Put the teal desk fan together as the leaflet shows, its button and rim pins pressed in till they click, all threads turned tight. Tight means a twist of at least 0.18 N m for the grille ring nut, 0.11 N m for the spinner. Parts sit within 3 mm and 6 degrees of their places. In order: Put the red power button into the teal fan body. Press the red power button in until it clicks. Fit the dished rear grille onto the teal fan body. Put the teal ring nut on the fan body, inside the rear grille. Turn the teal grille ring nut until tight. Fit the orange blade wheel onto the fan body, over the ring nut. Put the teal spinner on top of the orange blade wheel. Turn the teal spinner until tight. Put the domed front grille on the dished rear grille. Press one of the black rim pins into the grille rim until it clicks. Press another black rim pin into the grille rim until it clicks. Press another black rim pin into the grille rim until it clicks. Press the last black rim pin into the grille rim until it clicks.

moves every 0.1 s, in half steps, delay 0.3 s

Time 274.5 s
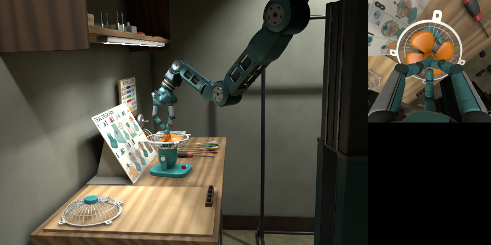C511 R481572617501600500598499518008t500488652i510506652m488507652e538533572

R497500500499436501500t500518489i477487483m522487484
R499504499t500514492i482490487m517490488
R501514499t500496502i503502502m495503503
R501520499500510500500t500495502i505503502m495503503
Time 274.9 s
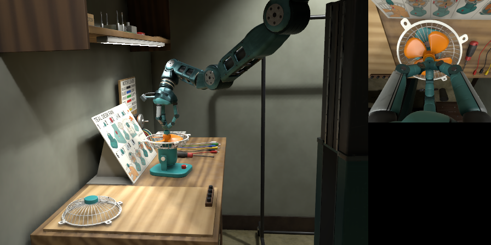C511 R481572617501600501560499580000t500491651i507504650m492504650e531519581

R501516501501548499500
R501516501500588497500t500498501i506503503m498501502
R501514499499608499500i505503504m498501503
R500514497499614501500t500506497i496497498m503498498
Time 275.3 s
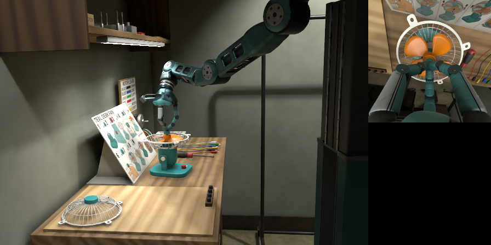C511 R481573617500600500547500588001t500490652i506503650m492505650e531517582

R497514497501616501500t500514492i484491489m513493491
R497514497500616500500t500520488i477487482m520489485
R497514500500616500500t500520488i476486482
R499510499500606500500i476486482m514492490
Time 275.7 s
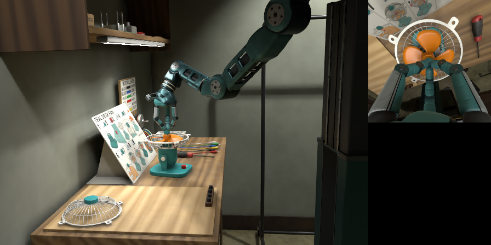C511 R481574618501600500594499534005t500487653i510506652m492504650e537531574

R499498493500566500500t500519489
R498486491500514500500
R497486494500458500500m514492489
R500492497500414500500
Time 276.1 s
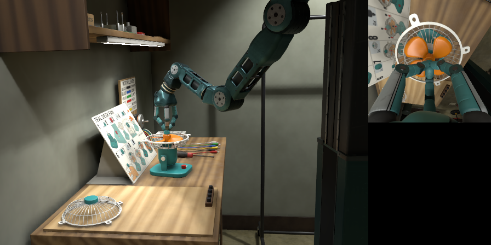C511 R481574618501600500588499453000t500490651i508505651m498501646e539539565

R501498501499394501500
R501500504500410503500m515491489
R500500503500454503500
hold
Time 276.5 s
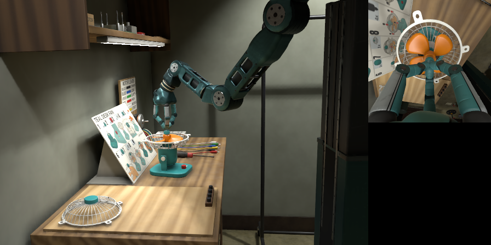C511 R481572617501600500597499476000t500491651i507504650m497501647e539537567

hold
R500498497500490500500t500513492i483490487m511494492
R501498499500474500500t500507496i490494494m503498498
R501500501500440500500t500500499i499499499m495503503
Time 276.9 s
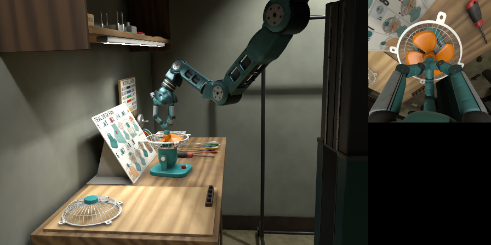C511 R481572618500600500599500517000t500491651i507504650m497501647e538534571

R500502503501406499500t500498500i501501500m494504504
R499500501500390500500
R497500500500396500500t500503499i496498498m501499500
R499510499500436500500t500511495i486492491m512493492
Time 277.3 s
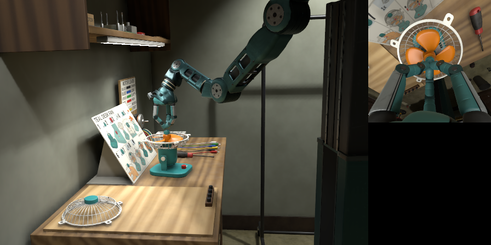C511 R481572617500600500592500539000t500490651i508505651m496502647e537531574

R499520499500488500500t500518490i478488484m521488484
R500516500500546500500t500513492i483490487m517490487
R501514499500588500500t500512493i485491489m515491489
R503514500500608500500t500515491i481489486m519489486
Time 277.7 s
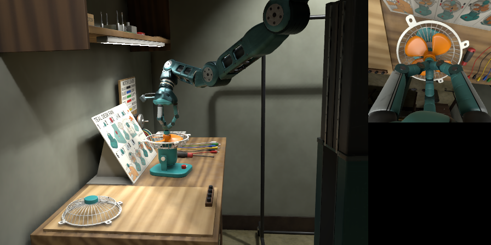C511 R481573617500600501546499589000t500492650i506504650m493504649e531517581

R501514501499616501500
R501514501499616501500
R501514499500616500500
R501514499500616500500
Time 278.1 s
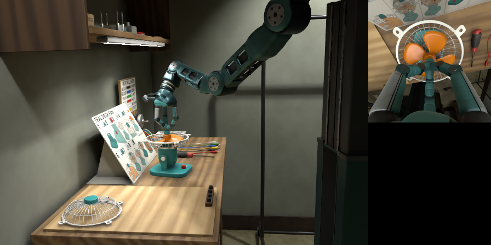C511 R481574617500600501578499562000t500493649i505503648m494503648e536528576

R501512499499608501500
R501512499499568501500
R500512500500526500500
hold
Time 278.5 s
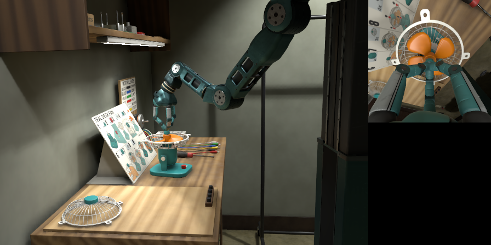C511 R481574617500600501598500482000t500493649i505503648m494503648e539538566

hold
R501500499
R501490499500492500500t500508495i488493492m511493492
R500488500500460500500t500494500i503502500m497502500
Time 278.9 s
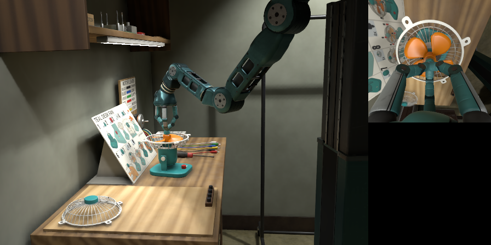C511 R481574617500600500583501444000t500493649i505503648m494503648e539540563

R501492501500426500500t500484503i514508504m487508504
R501496501500410500500t500485503i514508504m486508504
R500498500500406500500
R499500501500404500500t500496501i505503501
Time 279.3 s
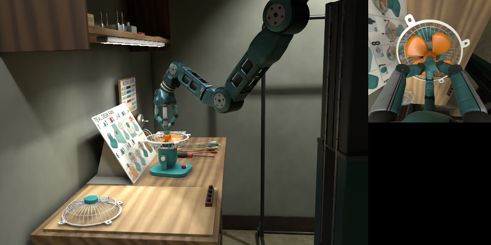C511 R481573617500600500590500456000t500492649i506504649m493504649e539539564

R499500501499404501500
R499500501499404501500
R500500503500406500500
R501498501500406500500
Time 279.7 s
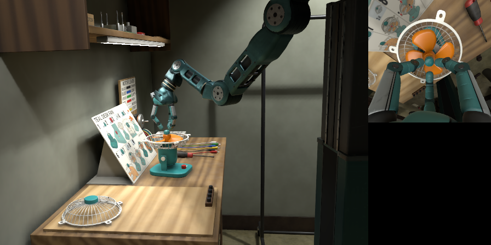C511 R481572617501600501597499524029t500477652i520511653m480511652e538533572

R499498499500412500500
R499500499500446500500
R499500499500480500500
hold
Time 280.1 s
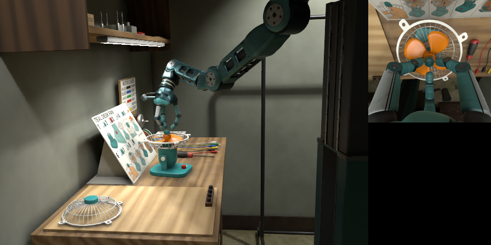C511 R481572617500600500556500583030t500476653i520512653m480512653e532520580

hold
R500500500500502500500t500503500i497498500m503498500
R500502500500504500500t500509500i492495500m507496500
R500502500500506500500t500506500i495497500m505497500
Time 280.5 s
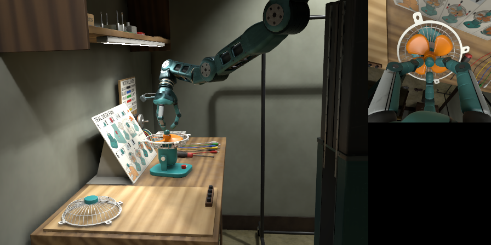C511 R481572617500600500534500594030t500476653i520512653m480512653e529514583

R500502500500506500500t500506500i495497500m505497500
R500502500500504500500t500502499i498499499m502499499
R500504500500504500500t500507497i491495496m508495496
R500510500500504500500t500502500i497499500m502499500
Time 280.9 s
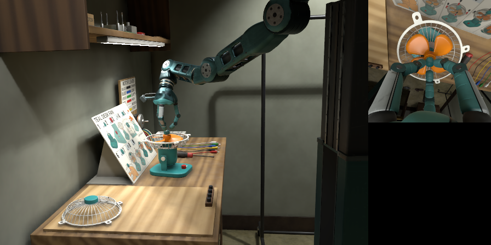C511 R481572617500600500537500593018t500483653i515509653m484509653e529514582

R500516500500512500500t500505498i493496497m506496497
R500512500500550500500t500511494i486492491m514492491
R501512499500590500500t500519489i478487484m523486483
R501512499500612500500
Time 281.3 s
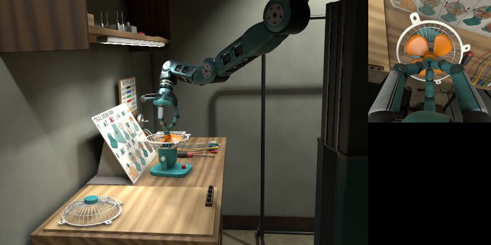C511 R481573617500600500540500592006t500488651i509505651m490506651e530515582

R501512499499616499500t500514492
R503510497499618499500i481489486m518490487
R502510496500618500500t500513493i482490487
R502510496500618500500t500496502i501501502m498501502
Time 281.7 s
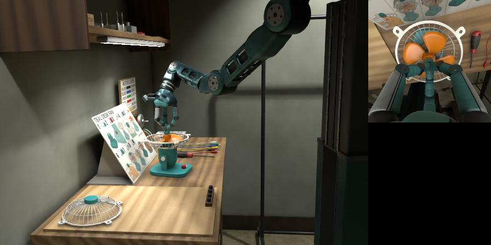C511 R481574618500600501583500555000t500493649i506503649m494503648e536528576

R502508496500610500500t500504498i493496496m507496496
R499500496500568500500t500511493i484491489m515491490
R497492497500514500500t500496503i505503503m495503504
R497490500500458500500t500495503i505503503
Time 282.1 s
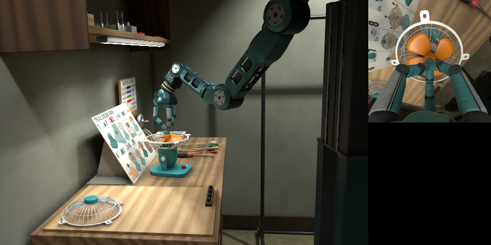C511 R481574618500600500598500482000t500493649i506503649m494503648e539538566

R501494501500454500500
hold
R501498499500496500500
hold
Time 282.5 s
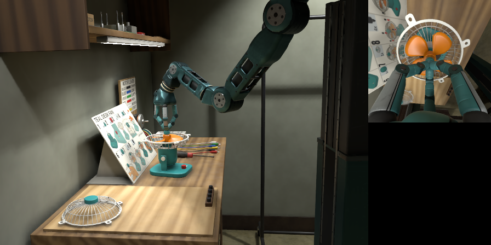C511 R481573617500600500587500451002t500490651i508504651m492504650e539539565

hold
hold
R500500503500478500500
R501500504500452500500
